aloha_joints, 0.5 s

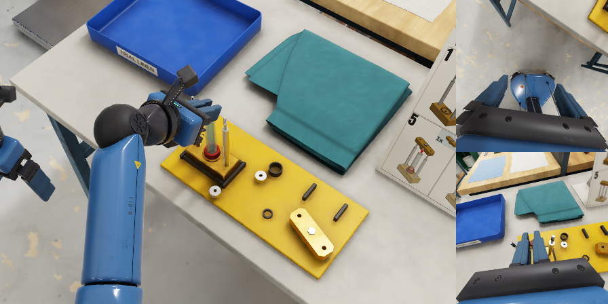R joints -19 12 91 -36 -61 -134, 653 -145 171, 75 -30 -59, -36 -93 0, 11. L joints -12 2 112 5 -108 -172, 443 121 132, 8 -9 -99, -11 -99 9, 94. Torso joints 806. Base. Camera 108 -373 912, 53 19 -83, 31 -95 -2
[-0.211, 0.031, 1.956, 0.080, -1.891, -3.008, 1.00, -0.324, 0.203, 1.580, -0.633, -1.072, -2.347, 0.11, 0.806, 0.000, 0.000, 0.000]

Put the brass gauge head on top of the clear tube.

[-0.211, 0.031, 1.955, 0.080, -1.890, -3.008, 1.00, -0.324, 0.203, 1.581, -0.632, -1.073, -2.348, 0.23, 0.806, 0.000, 0.000, 0.000]
